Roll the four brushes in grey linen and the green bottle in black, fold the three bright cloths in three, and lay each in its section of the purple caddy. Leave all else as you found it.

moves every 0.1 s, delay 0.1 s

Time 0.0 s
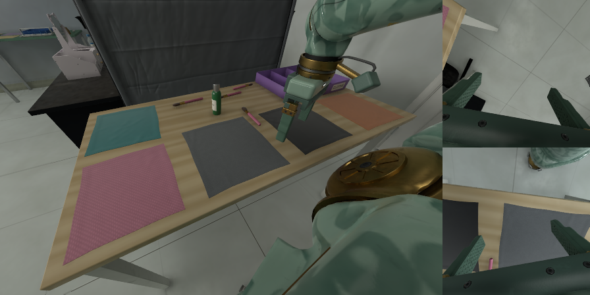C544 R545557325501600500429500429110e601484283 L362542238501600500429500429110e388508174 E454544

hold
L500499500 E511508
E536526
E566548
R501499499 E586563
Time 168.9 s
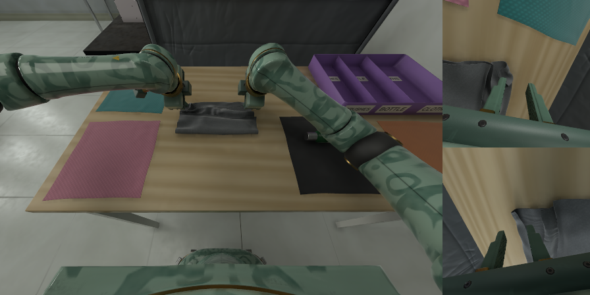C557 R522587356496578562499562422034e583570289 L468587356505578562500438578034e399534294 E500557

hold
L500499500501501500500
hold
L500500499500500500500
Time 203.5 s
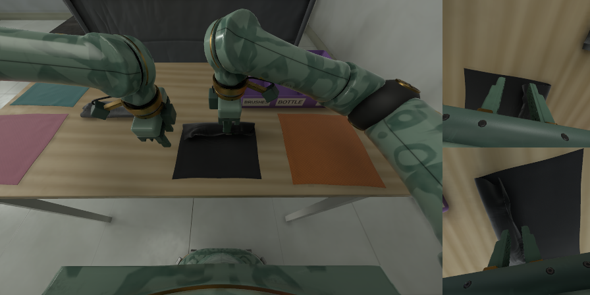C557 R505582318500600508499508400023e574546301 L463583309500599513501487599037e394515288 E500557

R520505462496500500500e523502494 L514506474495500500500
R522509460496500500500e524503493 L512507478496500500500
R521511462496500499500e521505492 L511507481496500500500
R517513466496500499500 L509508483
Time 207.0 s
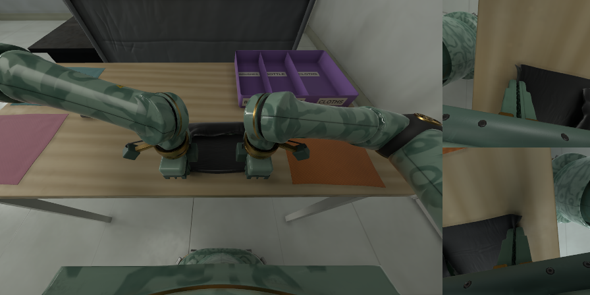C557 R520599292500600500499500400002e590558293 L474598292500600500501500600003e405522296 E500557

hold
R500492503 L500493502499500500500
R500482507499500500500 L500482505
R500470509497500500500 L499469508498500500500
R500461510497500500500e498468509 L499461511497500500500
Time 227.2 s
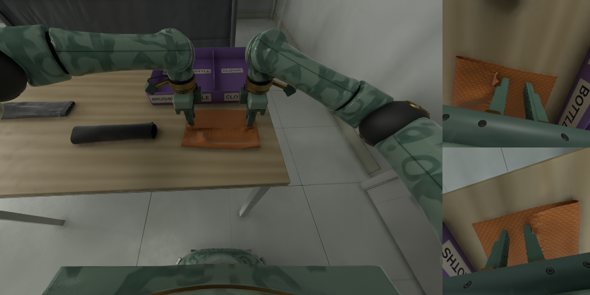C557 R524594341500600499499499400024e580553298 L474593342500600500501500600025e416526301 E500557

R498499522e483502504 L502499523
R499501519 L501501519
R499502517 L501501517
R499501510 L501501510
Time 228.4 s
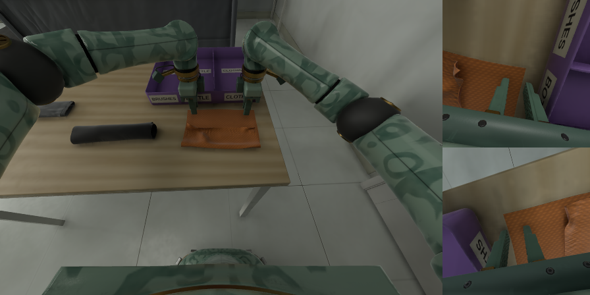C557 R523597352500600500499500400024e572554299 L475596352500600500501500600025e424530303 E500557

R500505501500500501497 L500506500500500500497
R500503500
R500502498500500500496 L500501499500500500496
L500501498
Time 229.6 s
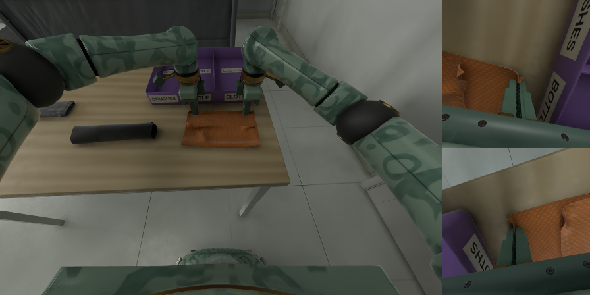C557 R523598350500600500499500400002e573555299 L475598350500600500501500600002e422531303 E500557

hold
R500502499
L500501499
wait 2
R500493497501500500500 L500493497501500500500
R500484494503500500500 L500484495503500500500e493485498
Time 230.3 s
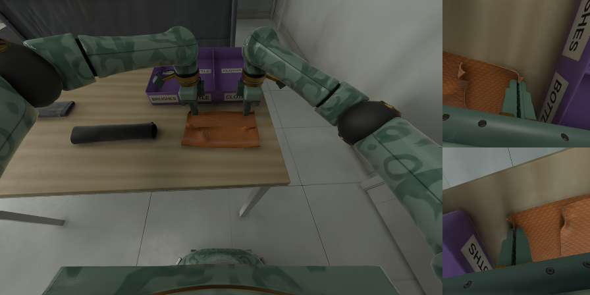C557 R523597349500600500499500400003e573555299 L475597350500600501501499600002e421530302 E500557

R501476489507500500500 L500476490507500500500
R501473484510500500500 L500473484510500500500
R501475480513500500500 L499475479513500500500
R501479477515501500500 L499479477515500500500
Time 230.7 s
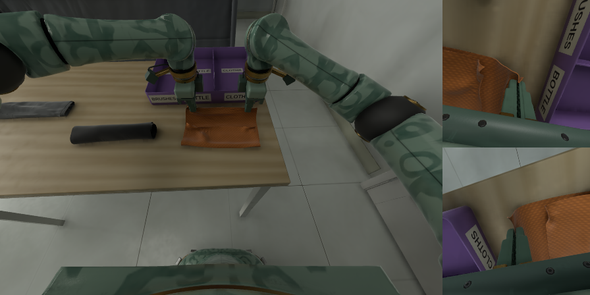C557 R523587343500599515499515401003e582551298 L475586344500599516501484599002e413521299 E500557

R501486479514501500500 L500487479513500500500
R500492483511500499500 L500493483511500501500
R500496486509500499500e508504495 L500496486509500501500
R501497486509500500500 L500496486509500500500
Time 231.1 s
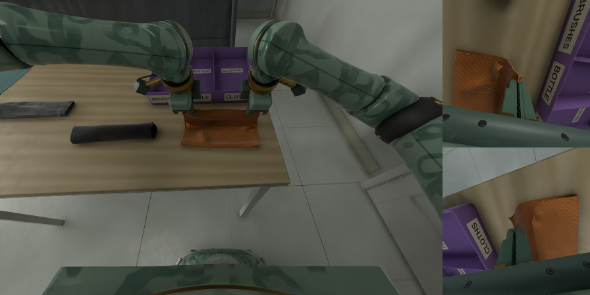C557 R523583336500595531499531405003e588551296 L475583336500595532501468595002e408517296 E500557

R500499485509500500500 L500499485510500500500
R500502486509500500500 L500502485510500500500
R500503487510501500500 L500503486509500500500
R500505485510501499500 L500505485510500500500
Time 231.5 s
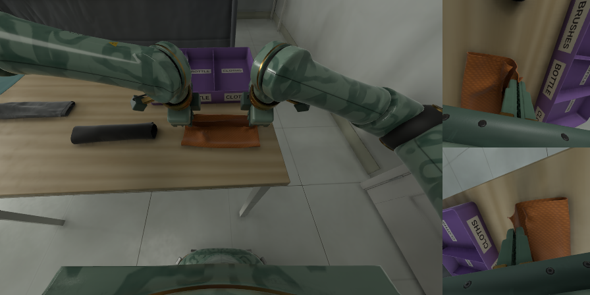C557 R523584330500590545499545410003e591553294 L475583331501589545501455589002e406515295 E500557

R501510481512500499500 L499510482513500501500
R501516478514500499500 L500516478514500501500
R501519480512501500500 L501518479512500500500
R500518484507500500500 L500518483507500500500
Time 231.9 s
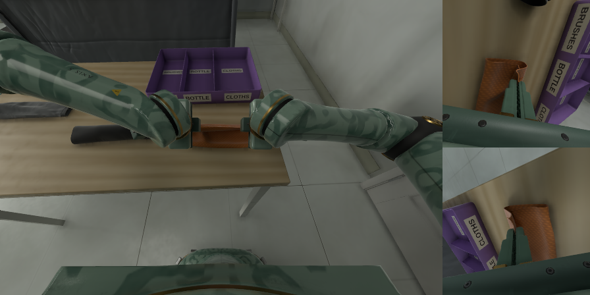C557 R523590321501578562499562422003e593560290 L475589322501578562501438578002e409518297 E500557

R500516488503500500500 L499516488503500500500
R500512492 L500513492
R500506496 L500507496
R500502498
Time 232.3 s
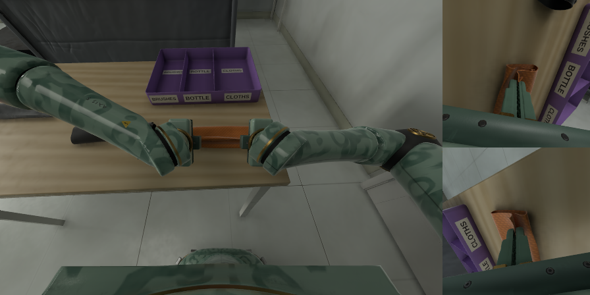C557 R523595317500577564499564423003e593564288 L475595318501577564501436577002e411522299 E500557

hold
hold
R500499500494500500504 L499500499493500500510
R500499499487500500506 L499499499486500500507
R500498498483499500500 L500498499484500500500
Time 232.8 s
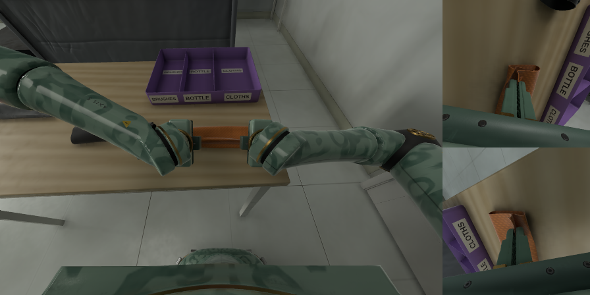C557 R523596317500579561499561421003e593564288 L475595318501579561501439579004e410522298 E500557

R500499498483499500504 L500498498484500500503
R500499498483500500500 L500499497483500500500
R499499496483500500500e497493505 L500500497483500500503
R499500495484500500500 L500500496484500500500
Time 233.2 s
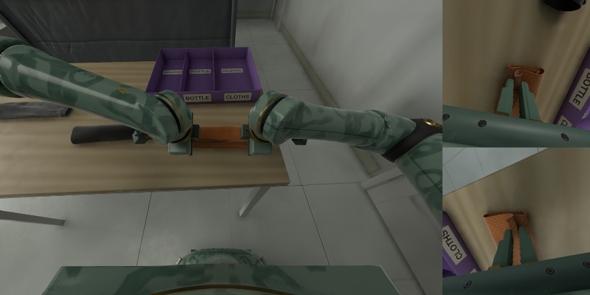C557 R523595317500592540499540408011e593558291 L475595317500592540501460592011e407519296 E500557

R500500496484499500500 L500500496484500500500
R500499495485499500500 L500500495485500500500
R499500493486500500503 L501500493486500500500
R500501493487500500500 L500501492487500500500
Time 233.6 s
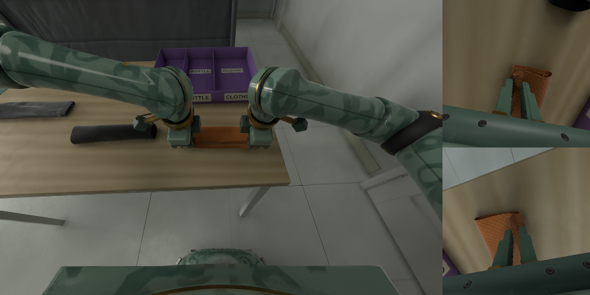C557 R523595314500599514499514401011e592554293 L475595315500599514501486599014e407519296 E500557

R500501492488500500500 L500501492488500500500
R500500488493500500500 L500500489493500500500
R500499485 L500499486497500500503
R500495485 L499495485
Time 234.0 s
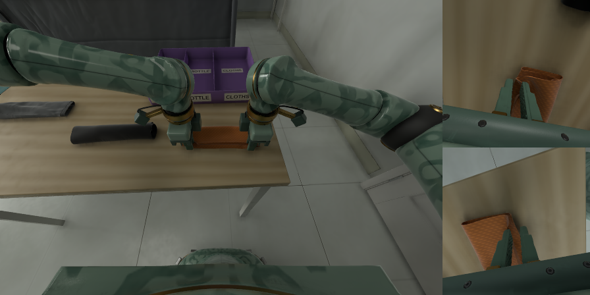C557 R523596310500600500499500400014e592553293 L475595311500600500501500600014e407520296 E500557

R500490488500500500506 L500491487500500500507
R500485489 L500485489
R500482490499500500504e500487503 L500481490500500500504
R500480490e501487503 L500480490
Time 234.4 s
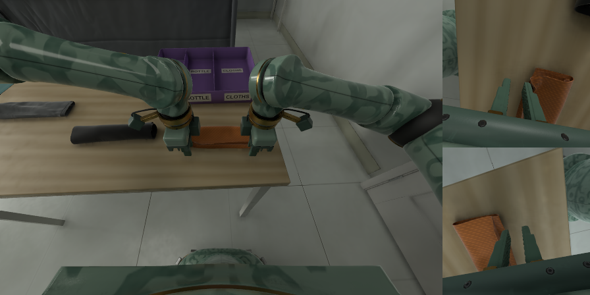C557 R523592305500600500499500400020e593549294 L475591306500600500501500600021e406517295 E500557

R500481491 L500481491
R500488494 L500488494
hold
hold
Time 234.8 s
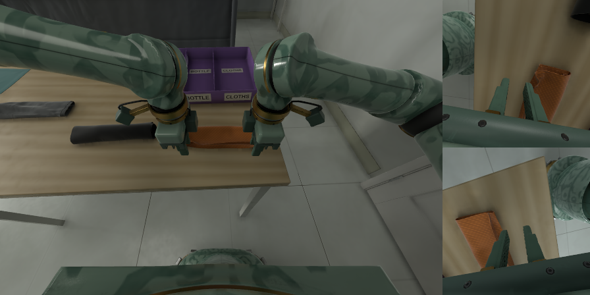C557 R523584302500600500499500400024e593544295 L475584303500600500501500600025e405511294 E500557

hold
hold
hold
hold
B500504500
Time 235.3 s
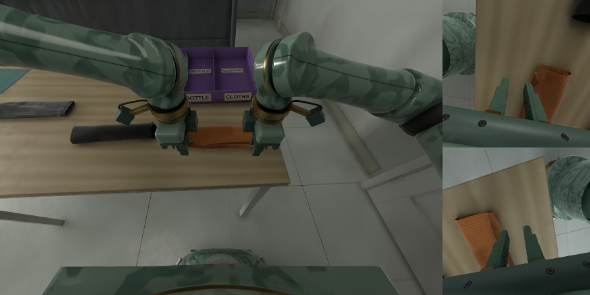C557 R523585302500600499499499400024e593544295 L475584303500600500501500600025e405511294 E500557

B500509501
B500513501
B500518501
B500522501
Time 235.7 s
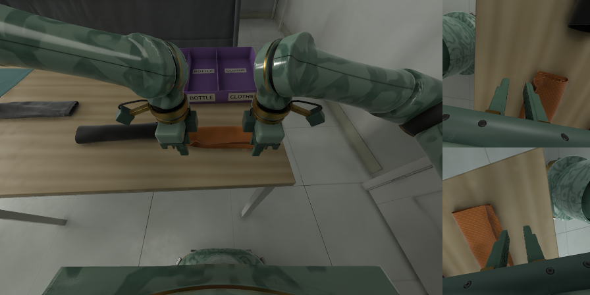C557 R523585302500600499499499400024e594544295 L475584303500600500501500600025e406511294 E500557

B500527501
B499531502
B499535502
R500499499 B500539502
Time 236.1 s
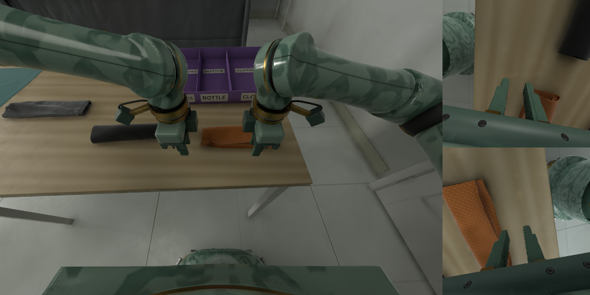C557 R523585302500600499499499400024e595544295 L475584303500600500501500600025e407511294 E500557

B500543502
B500547503
B499550503
B499553503
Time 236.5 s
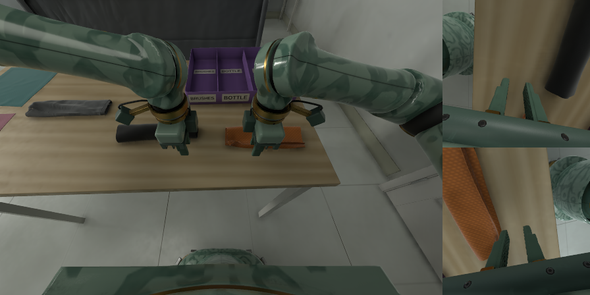C557 R523584302500600499499499400024e593543295 L475584303500600500501500600025e405511294 E500557

B500557503
B500559503
B499562503
B499563503
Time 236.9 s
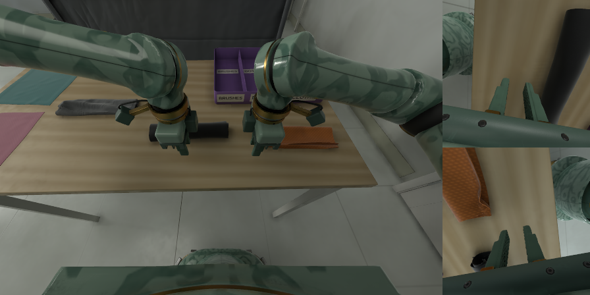C557 R523585302500600499499499400024e593543295 L475584303500600500501500600025e405511293 E500557

B499566503
B499568504
B499569504
B499571504
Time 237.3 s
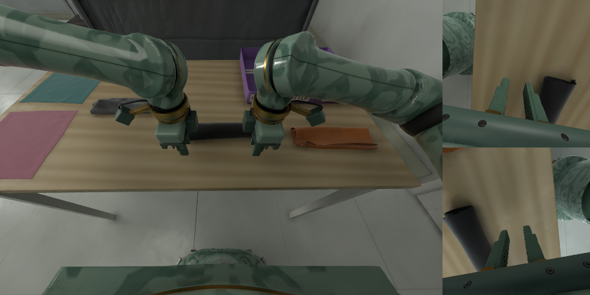C557 R523584302500600499499499400024e597544295 L475584303500600500501500600025e409511294 E500557

B499572504
B500571504
B500572504
B499571504
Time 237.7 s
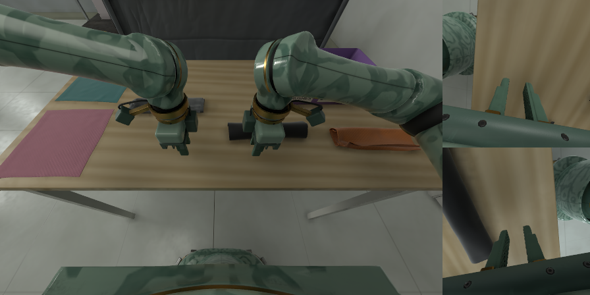C557 R523584302500600500499500400024e597544295 L475584303500600500501500600025e409511294 E500557

B499572504
B499571504
B499570503
B499569504
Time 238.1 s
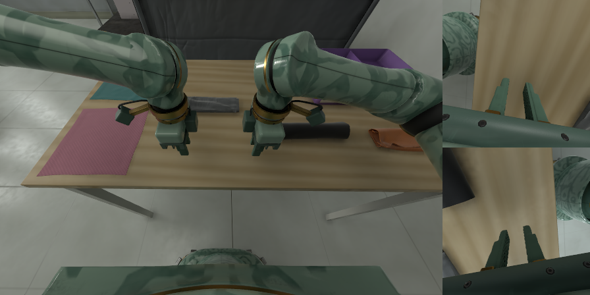C557 R523584302500600499499499400024e597543295 L475584303500600500501500600025e409511294 E500557

B500568504
B500565503
B499563503
B499561503
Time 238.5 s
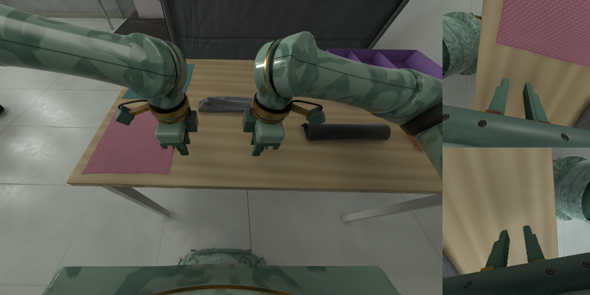C557 R523585302500600499499499400024e593543295 L475584303500600500501500600025e405511293 E500557

B499558503
B499556503
B500552503
B500549503
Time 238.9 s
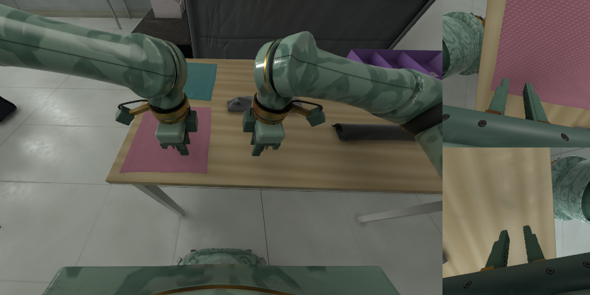C557 R523584302500600499499499400024e596543295 L475584303500600500501500600025e408511294 E500557

B499545503
B499542502
B500539502
B500534502
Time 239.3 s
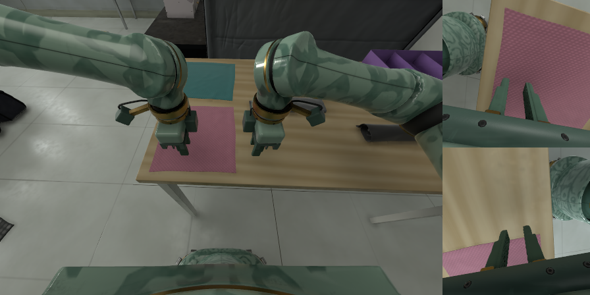C557 R523584302500600500499500400024e593543295 L475584303500600500501500600025e405511294 E500557

B500530502
B500525501
B500521501
B500517501
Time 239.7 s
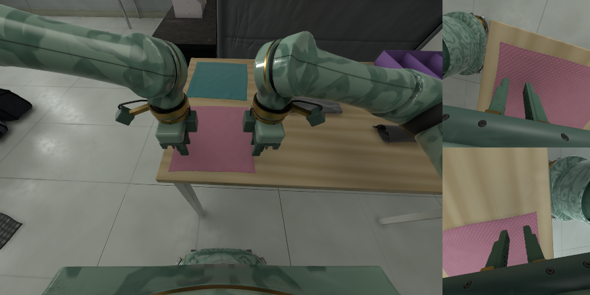C557 R523584302500600500499500400024e594543295 L475584303500600500501500600025e406511294 E500557

B500512501
B500507500
hold
hold
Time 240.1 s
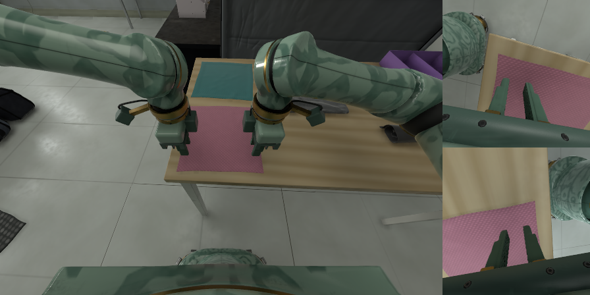C557 R523584302500600499499499400024e593543295 L475584303500600500501500600025e405511294 E500557

hold
hold
R501511492 L499511492
R502522484500501500500 L499522485500501500500
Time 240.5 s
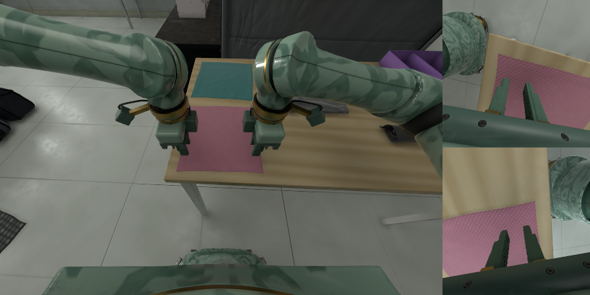C557 R523586301500600500499500400024e593545294 L475586302500600500501500600025e405512294 E500557

R503526481 L499526482
R503524482501501500500 L498524483500501500500
R501516489 L499516488
R500508496 L500508495
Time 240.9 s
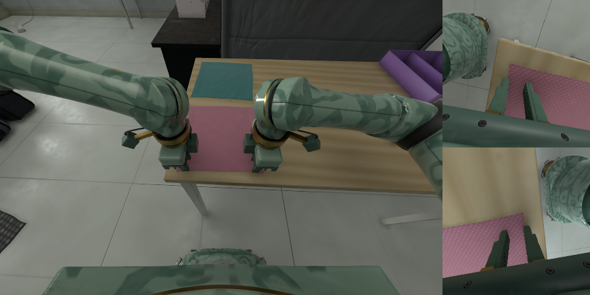C557 R524596294500600500497500400024e595551292 L474595295500600500503500600025e405517295 E500557

R500504499 L500504499
R500504499 L500504500
R500503500 L500504500
R500503500500500500497 L500503500500500500497
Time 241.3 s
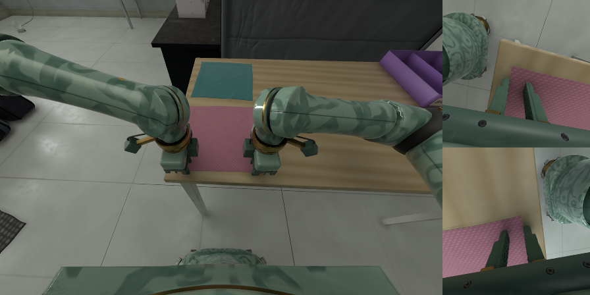C557 R524598294500600500497500400024e595553292 L474597295500600500503500600025e405519296 E500557

R500502501 L500502500500500500496
R500501501500500500496 L500502501500500500495
R500501502 L500502502
R500501502500500500497 L500502502501500500497
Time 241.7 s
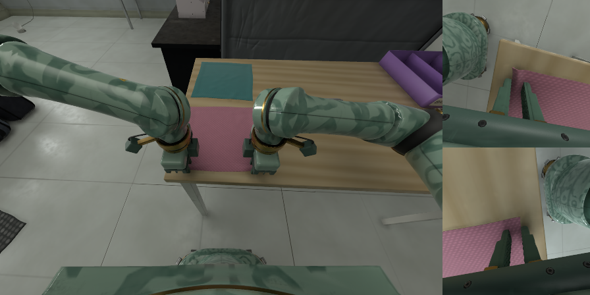C557 R524598295500600500497500400018e595554292 L474598295500600500503500600018e406520296 E500557

R500501502 L500502503
R500501502500500500496 L499502503500500500496
R500501502
R500501502500500500494 L500502502500500500494
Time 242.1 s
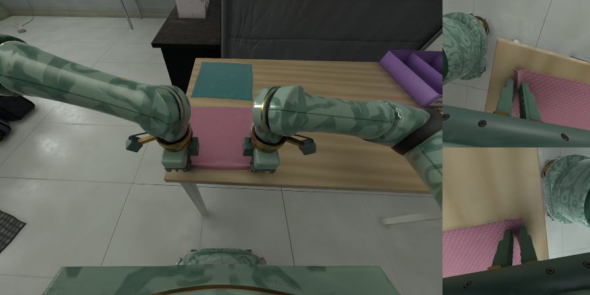C557 R524598295500600500497500400012e595554292 L474598296500600500503500600012e406520296 E500557

R500501503500500500494e499505499 L500502504500500500494
R501501504 L500502505
hold
R500501502
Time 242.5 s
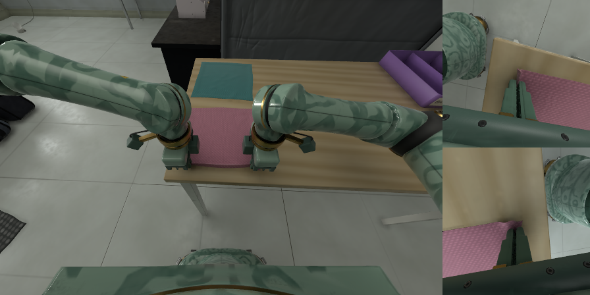C557 R524598296500600500497500400003e595555291 L474598297500600500503500600003e406520296 E500557

hold
hold
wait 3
R500493501 L499493503
R500484503498500500500 L499485506498500500500
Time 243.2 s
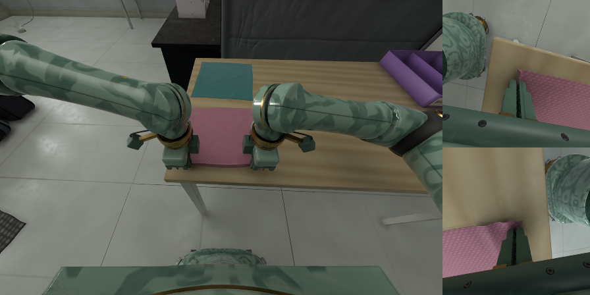C557 R524597297500600500497500400003e595554292 L474597298500600500503500600003e405519296 E500557

R500477507495500500495 L500477509495500500500
R501474512493500500500 L500474513493500500500
R501475518490500500500 L500476519490500500500
R501480522488500500500 L500480522488500501500
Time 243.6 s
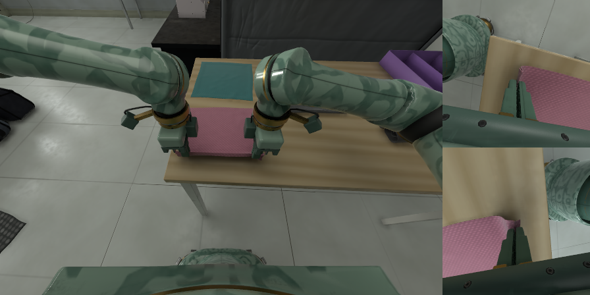C557 R524587302500599489497489401002e594545294 L474587304500599489503511599003e406514295 E500557

R501486524487500500500 L500486524487500501500
R500491525487499500500e486495507 L501491525487500500500
R500498526487499500500 L500499526487500500500
R500506526487500500500 L500505526487500501500
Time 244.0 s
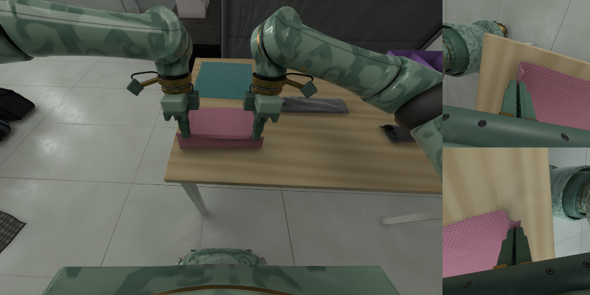C557 R524583312499596472498472404002e590541297 L475582314500596472503528596003e410515297 E500557

R501513525488500500500 L500512524487500501500
R501517522489500500500 L500517522489500501500
R500520518492500500500 L500519519493500500500
R500520515496500500500 L500519515496500500500
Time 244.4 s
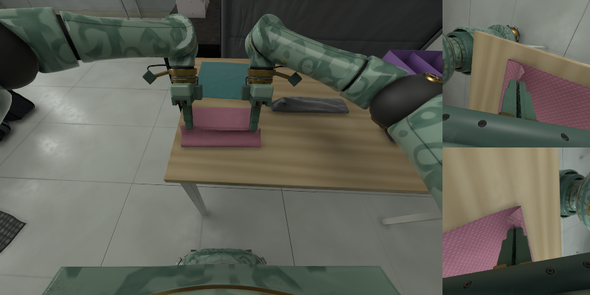C557 R525588322498589454497454411002e580542300 L475588324499589454503546589003e422522301 E500557

R500518510 L500518510498500501500e512522504
R500515506500500499500 L500515507e506519501
R500509502 L499508503
L500502500
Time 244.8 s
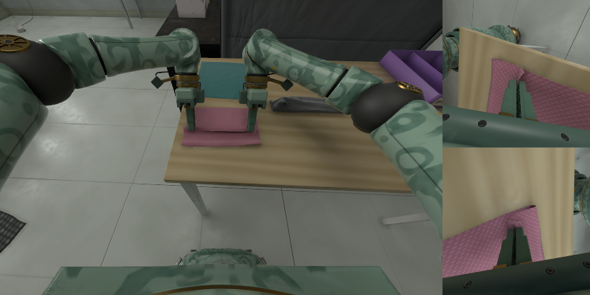C557 R525596327499588452497452412002e574547300 L475595328499587452503549587003e427531303 E500557

hold
hold
R501500501506500500510 L500500501506500500504
R501500501511500500507 L500500501512500499506
